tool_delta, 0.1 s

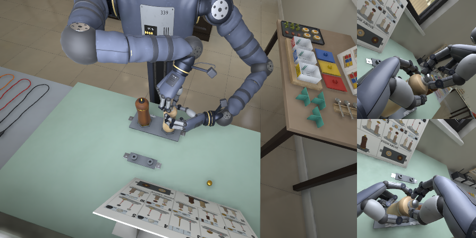R 16 526 408, 0 100 0, -64 0 -77, 20, tips 15 28 124, 24 63 125, 6 64 125, -10 43 56, -22 42 51. L 20 561 406, -87 0 49, 49 0 87, 46, tips 15 -15 124, 24 -76 125, 6 -77 125, -10 -43 56, -22 -42 51. Base. Camera 711, 7 83 55, 100 -9 0

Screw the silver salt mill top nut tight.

R500501500500500446502t500500500i500501500m500502500r500497505l501498504 L499500500500500500485t503468492i498515497m500518494r500500500l500500500 B500500500
